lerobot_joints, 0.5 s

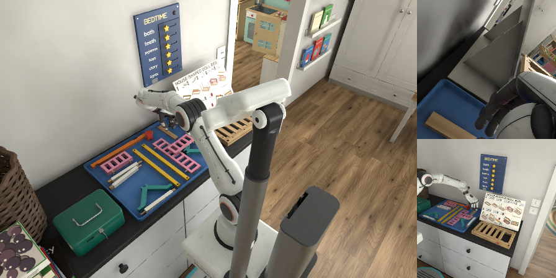R joints 12 48 68 -62 77 78, 736 -270 64, 0 0 -100, -6 -100 0, 11, tips 22 50 177, 33 83 178, 9 83 178, -14 57 93, -30 55 84. Torso joints 571. Base. Camera -239 529 1086, 48 -57 -67, -75 -66 2
{"j1.pos": 11.7, "j2.pos": 47.9, "j3.pos": 67.7, "j4.pos": -62.4, "j5.pos": 76.6, "j6.pos": 78.0, "grip.pos": 8, "thumb_x.pos": 21.8, "thumb_y.pos": 50.3, "thumb_z.pos": 177.0, "index_x.pos": 33.2, "index_y.pos": 83.1, "index_z.pos": 178.5, "middle_x.pos": 9.0, "middle_y.pos": 82.8, "middle_z.pos": 177.9, "ring_x.pos": -14.3, "ring_y.pos": 57.4, "ring_z.pos": 93.4, "little_x.pos": -30.3, "little_y.pos": 55.4, "little_z.pos": 84.2, "t1.pos": 570.6, "forward.pos": 0.0, "left.pos": 0.0, "turn_left.pos": 0.0}

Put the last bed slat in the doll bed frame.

{"j1.pos": 11.8, "j2.pos": 49.5, "j3.pos": 68.7, "j4.pos": -62.8, "j5.pos": 74.0, "j6.pos": 81.1, "grip.pos": 8, "thumb_x.pos": 21.5, "thumb_y.pos": 49.8, "thumb_z.pos": 177.0, "index_x.pos": 33.2, "index_y.pos": 83.1, "index_z.pos": 178.5, "middle_x.pos": 9.0, "middle_y.pos": 82.1, "middle_z.pos": 177.7, "ring_x.pos": -14.3, "ring_y.pos": 57.4, "ring_z.pos": 93.5, "little_x.pos": -29.7, "little_y.pos": 56.2, "little_z.pos": 83.8, "t1.pos": 570.6, "forward.pos": 0.0, "left.pos": -0.1, "turn_left.pos": 0.0}
